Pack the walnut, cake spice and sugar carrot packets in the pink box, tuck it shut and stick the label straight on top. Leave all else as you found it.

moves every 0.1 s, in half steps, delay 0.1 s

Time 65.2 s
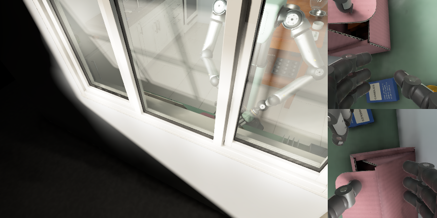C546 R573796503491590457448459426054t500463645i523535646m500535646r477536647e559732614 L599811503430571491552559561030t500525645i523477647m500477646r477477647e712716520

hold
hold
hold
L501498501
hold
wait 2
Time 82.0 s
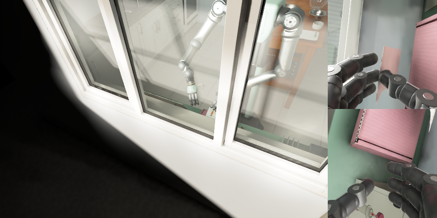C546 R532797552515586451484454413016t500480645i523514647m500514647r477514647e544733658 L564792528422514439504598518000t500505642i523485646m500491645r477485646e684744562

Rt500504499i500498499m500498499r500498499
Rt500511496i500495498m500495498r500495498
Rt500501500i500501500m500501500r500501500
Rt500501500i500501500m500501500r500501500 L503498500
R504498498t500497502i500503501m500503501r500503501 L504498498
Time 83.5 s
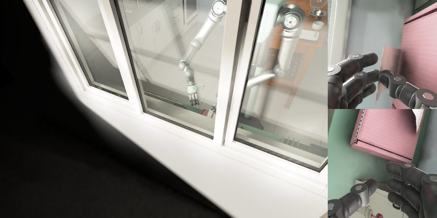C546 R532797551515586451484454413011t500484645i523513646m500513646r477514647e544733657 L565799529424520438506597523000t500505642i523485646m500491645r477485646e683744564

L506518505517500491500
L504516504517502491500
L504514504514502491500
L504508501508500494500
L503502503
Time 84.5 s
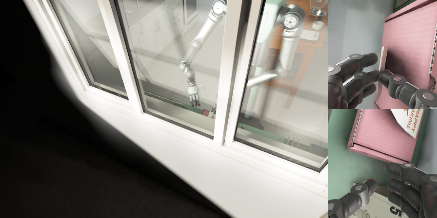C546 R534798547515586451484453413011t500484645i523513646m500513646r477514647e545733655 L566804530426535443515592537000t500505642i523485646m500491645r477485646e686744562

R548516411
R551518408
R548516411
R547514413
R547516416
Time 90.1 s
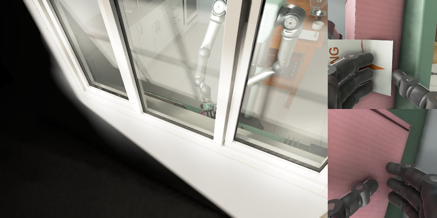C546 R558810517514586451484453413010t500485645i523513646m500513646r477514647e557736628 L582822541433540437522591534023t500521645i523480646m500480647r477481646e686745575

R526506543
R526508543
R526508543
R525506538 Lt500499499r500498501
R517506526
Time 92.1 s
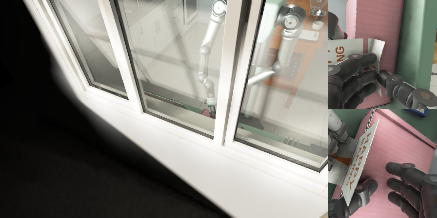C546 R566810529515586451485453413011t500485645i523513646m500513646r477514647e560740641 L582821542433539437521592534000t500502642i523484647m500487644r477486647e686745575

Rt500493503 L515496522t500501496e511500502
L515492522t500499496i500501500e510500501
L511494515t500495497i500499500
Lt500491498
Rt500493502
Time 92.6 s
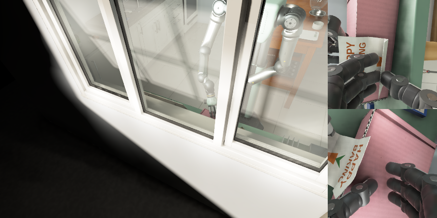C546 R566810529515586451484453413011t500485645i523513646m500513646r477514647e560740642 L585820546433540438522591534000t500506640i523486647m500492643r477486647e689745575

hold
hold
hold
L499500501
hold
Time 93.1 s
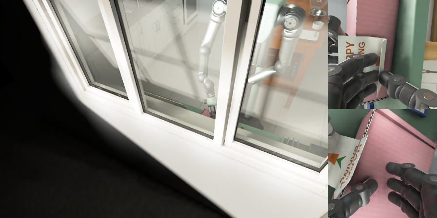C546 R566810529515586451484453413011t500485645i523513646m500513646r477514647e560740642 L585821546433540438522591534000t500503641i523485647m500490644r477486647e689745576

hold
hold
R485480511
R467458519 L501496501
R446458535500502500500t500499500 L503482506
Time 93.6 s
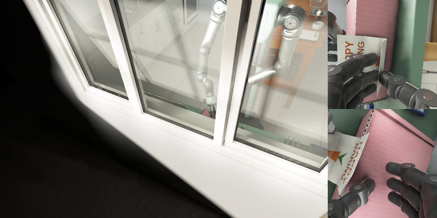C546 R564808530515586451484454413015t500480646i523513646m500513646r477514647e559740642 L584821546433540438522591534000t500503641i523485647m500490644r477486647e689745576

R436470553500504500500t500504499 L505466507499500501500
R429476563500504500500t500505498 L503454506496504504500
R431480564500504500500 L500450503495506509500
R431480561500506500500 L494444500494510513500
R433480558 L490440496492514517500
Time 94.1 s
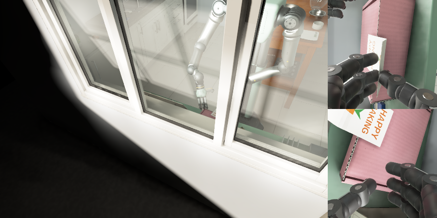C546 R546800545513586451481454414012t500483645i523513646m500513646r477514647e552737653 L585810547429535439519593532000t500503641i523485647m500490644r477486647e694744573

R446484548500504500500t500501500 L485438492491514519500e518494459
R458488537 L482440487490512517500
R478492521 L478446480489508515500
L473452473491506513500
L473462467492502509500
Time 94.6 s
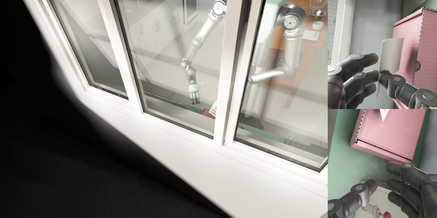C546 R534797555512586450479453414011t500484645i523513646m500513646r477514647e547733662 L579794544419519444508597522000t500503641i523485647m500490644r477486647e699743564

L476470470493500505500
L485482484496500504500
hold
hold
hold
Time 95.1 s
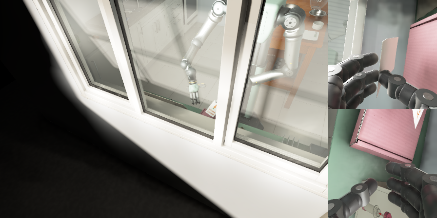C546 R534797554512586451479453414011t500484645i523513646m500513646r477514647e547733662 L575789538418514444504598518000t500503641i523485647m500490644r477486647e696743561

hold
hold
L487506485497486494500
L475516471494474492500
L472524469495474490500
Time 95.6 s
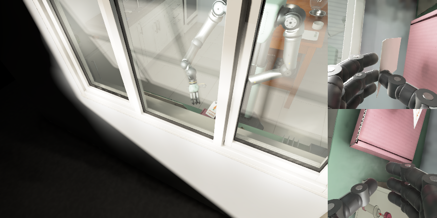C546 R534797554511586451479454414011t500484645i523513646m500513646r477514647e547733662 L573790536422515439505598517000t500503641i523485647m500490644r477486647e694743563

L476530470498478490500
L483532477500486492500
R503498500 L491530483503494494500
L497516492
L500504497
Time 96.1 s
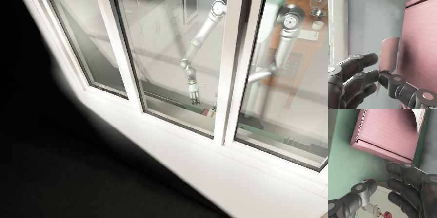C546 R534797554512586451479453414011t500484645i523513646m500513646r477514647e547733662 L567798529433519429510598517000t500503641i523485647m500490644r477486647e679745571

hold
hold
L501506501507498495500
L501514501511498491500e501500490
L504516504514498491500e504500490
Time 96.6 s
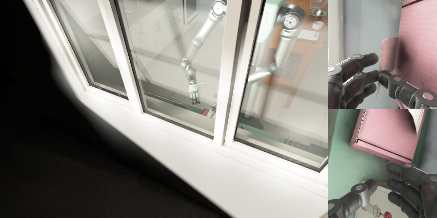C546 R534797555512586451479453414011t500484645i523513646m500513646r477514647e547733662 L567800529434523429512597520000t500503641i523485647m500490644r477486647e678745571

L504516504514498491500
L506516505514500491500
L507514507512500489500
L507508504508500494500
hold
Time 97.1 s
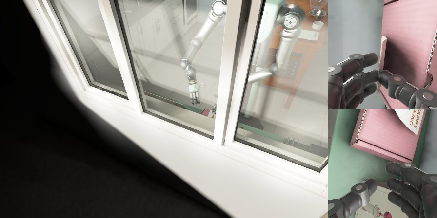C546 R534797554512586451479453414011t500484645i523513646m500513646r477514647e547733662 L568805531437537432521593532000t500503641i523485647m500490644r477486647e680745570

hold
L500498500
R504500496
R514504470
R527510438 L503498500
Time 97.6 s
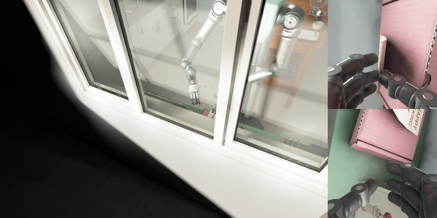C546 R534798554512586451479454414011t500484645i523513646m500513646r477514647e547733662 L568805531437538432521592532000t500503641i523485647m500490644r477486647e680745570

R534514415
R538516405
R539516403500500500500
R541516405
R539516406
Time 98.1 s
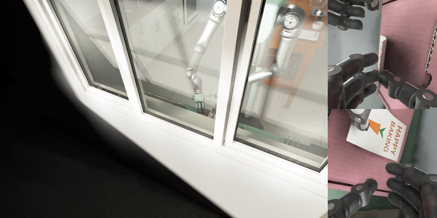C546 R544802529512586451479454414011t500484645i523513646m500513646r477514647e550736642 L568805530437538432521592532000t500503641i523485647m500490644r477486647e680745569

R537516412
R527520435
R517524461
R508524485
R504518498
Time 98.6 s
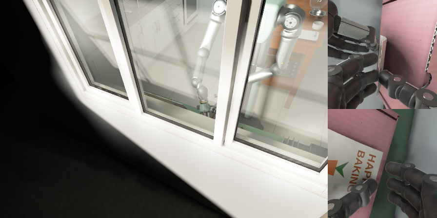C546 R551809511512586451479454414011t500484645i523513646m500513646r477514647e555734623 L568805530437538432521592532000t500503641i523485647m500490644r477486647e680745570

R500510503
hold
R500504503t500496502
Rt500495502
R502504504t500494502
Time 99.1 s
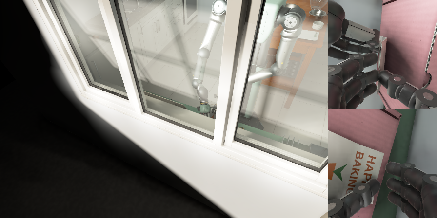C546 R551810511512586451479454414007t500488643i523513646m500513646r477514647e555734622 L568805530437538432521592532000t500503641i523485647m500490644r477486647e680745569

R506504511t500493503
R512504519t500492503 L501500501
R517504523
R518504525t500492503 L500500500
R511504518
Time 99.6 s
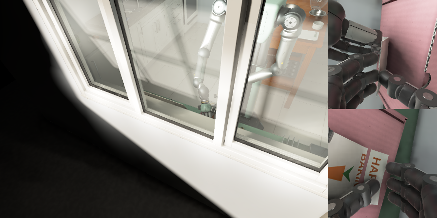C546 R553810514512586450479453414008t500487644i523513646m500513646r477514647e556735625 L568805531437538432521592532000t500503641i523485647m500490644r477486647e680745570

Rt500491503
Rt500491503
Rt500490503
Lt500495498m500509496
Rt500490503 Lt500499499m500503499
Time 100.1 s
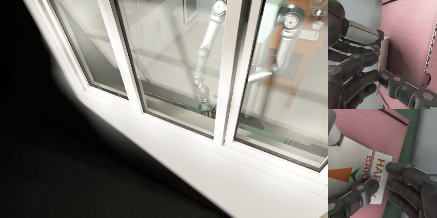C546 R553810515512586450479453414009t500486644i523513646m500513646r477514647e556736627 L568805531437538432521592532000t500503641i523485647m500490644r477486647e680745570

Rt500490503 L501500501t500501500m500499500
Rt500489503 L506500505t500502500i500499500m500498500r500499500
Rt500489504 L511500512t500502500i500498500r500498500
L515498519t500502500i500498500m500498500r500498500
L517498523t500502499i500496500m500497500r500496500
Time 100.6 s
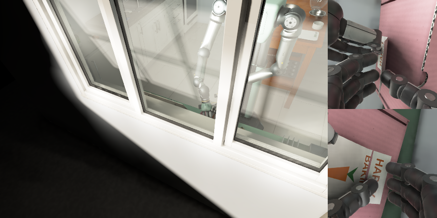C546 R553810515512586450479453414011t500485645i523513646m500513646r477514647e556736627 L569805532437538432521592532002t500507643i523484647m500488644r477485647e681745570

Rt500490503 L521500527t500508500i500494500m500492501r500494500
L520500529t500511500m500492502
L514500521t500511500i500498500r500498500
Lt500508500i500501500
Li500501500m500500501
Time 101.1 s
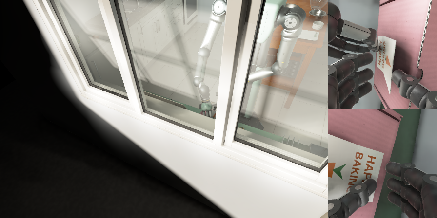C546 R554809516512586451479454414012t500483645i523513646m500513646r477514647e556736627 L572805536437537432520593532026t500523645i523479647m500480646r477479647e683745573

Lt500499500
Rt500492503 L501498501t500497500
L505498507
L509498511
L511498512
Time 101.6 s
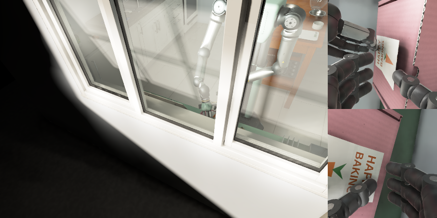C546 R554809515512586451479454414012t500484645i523513646m500513646r477514647e556736627 L574805538437538432521592532025t500522645i523480647m500480647r477479647e684745573

Rt500492503 L509498511
hold
L503500503
Rt500493502
hold
L503498503
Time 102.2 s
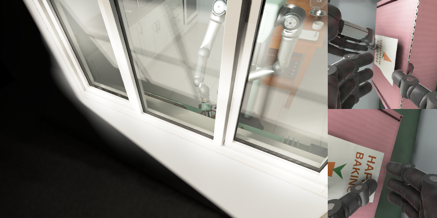C546 R554809515512586451479454414012t500484645i523513646m500513646r477514647e556736627 L575805540437538432521592532024t500522645i523480647m500480647r477479647e686745574

L514500518500502500500
L526506534500504500500e520498505
Rt500493503 L537526542503512500500e536496493
L543546539506520500500
L540564515504516501500
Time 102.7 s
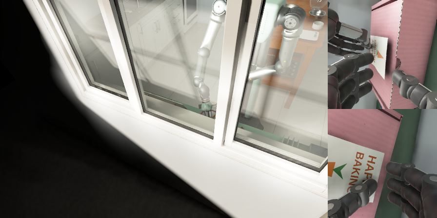C546 R554809515512586451479454414011t500484645i523513646m500513646r477514647e556736627 L580808546434538436522592532024t500522645i523480647m500480647r477479647e690745574

R502508504t500493503 L529568489503508503500
R509510514t500494503 L509550476
R520510526 L492526474501502499500
R529508534 L492510485
R529506537t500491503
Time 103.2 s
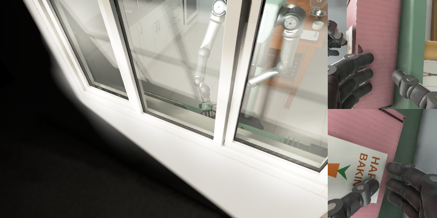C546 R555810517512586450479453414009t500487644i523513646m500513646r477514647e557737630 L584822544429539442524591533024t500522645i523480647m500480647r477479647e691745572

R529504534t500490503
R529504534
R527506533t500490502
R526506534
R527506533 L500498500
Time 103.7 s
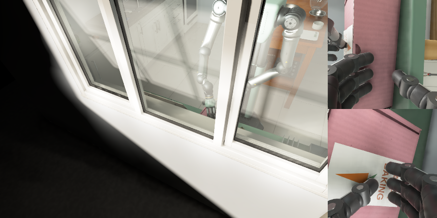C546 R562810525511586450479453414010t500485645i523513646m500513646r477514647e559740638 L584822543429540442525591533024t500522645i523480647m500480647r477479647e691745572

R527506533
R527504533
R526504531
R517504520t500493502
hold
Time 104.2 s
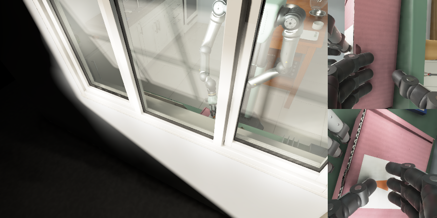C546 R568810532512586450479453414012t500483645i523513646m500513646r477514647e562741646 L584822543429540442525591533024t500522645i523480647m500480647r477479647e691745572

Rt500494502
R502504504
R502500507t500492502i500503500m500503500r500503500 L506498503t500502500i500498500m500498500r500499500
R498476517t500488502i500506500m500506500r500506500 L526492519t500505500i500495500m500494500r500495500
R492450530t500484501i500509500m500509500r500509500 L550484532503502500500t500509500i500491500m500491500r500492500
R483446555t500490499i500511500m500511500r500511500e483492549 L567466512506506500500t500511500i500490500m500489500r500489500e580480465
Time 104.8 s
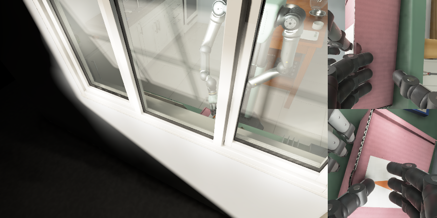C546 R569808534512586451479454414020t500478646i523516646m500516646r477516647e562741649 L586822545429540442525591533028t500524645i523478647m500478647r477478647e693745572

R477456579t500493498i500512500m500512500r500511500 L577450484508508500500t500512500i500489500m500489500r500489500e599466433
R473464589t500494499i500512500m500512500r500511500 L579444466510510498500t500512500i500489500m500489500r500488500
R470466589t500492499i500512500m500512500r500512500 L578442465510510498500t500512500i500488500m500489500r500488500
R470466592t500490500i500511500m500511500r500512500 L577440462510510501500
R473466586t500490500i500510500m500510500r500511500 L575444468510510501500
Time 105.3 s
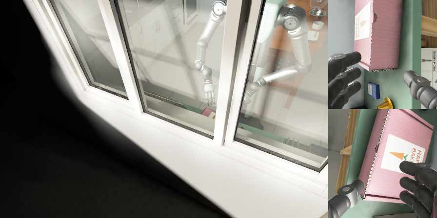C546 R562796554511586450479453414050t500465645i523533646m500533646r477532647e557737667 L607809541426546451529588538060t500539645i523462647m500462647r477462647e719734557

R477470573r500507500 L567452471508508500500
R483478555 L550464478506506500500
R492490530 L525480487
R498496511
L501500501500500500500
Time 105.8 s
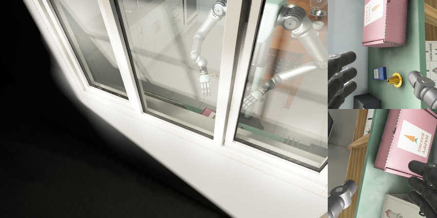C546 R557790571512586450479453414068t500456645i523542646m500542646r477543647e552730682 L622798535423549459532585542069t500544645i523457647m500458647r477457647e735719545

L501500501
hold
hold
R500500503
hold
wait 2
